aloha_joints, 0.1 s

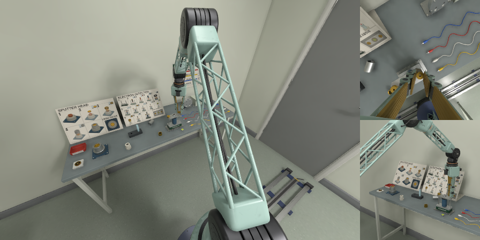R joints 18 47 82 0 51 -160, 879 -285 173, -1 0 -100, -62 -78 1, 25. Torso joints 153. Base. Camera 56 168 776, 69 -39 -61, -49 -87 0
[0.323, 0.817, 1.435, -0.005, 0.898, -2.791, 0.14, 0.153, 0.000, 0.000, 0.000]

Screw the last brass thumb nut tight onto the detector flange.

[0.323, 0.820, 1.439, -0.005, 0.889, -2.791, 0.00, 0.153, 0.000, 0.000, 0.000]
